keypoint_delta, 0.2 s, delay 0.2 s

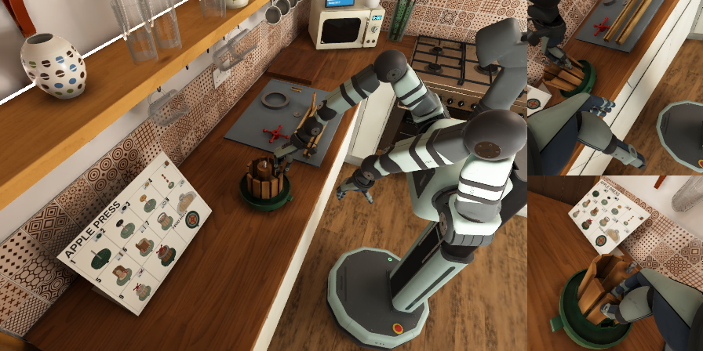R 58 807 736, -5 95 -29, -100 -5 3, 4, tips 13 26 105, 14 49 106, 5 38 53, -9 36 47. L 302 781 591, 38 92 -12, 71 -37 -60, 81, tips 13 10 103, 18 -89 104, 3 -89 105, -11 -90 102. Base. Camera 941, -1 75 66, 100 1 0

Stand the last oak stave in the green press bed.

R502469504512501500487500501t500492500i499510500m500498505r500498507 L500500500500500500500500500 B500500500
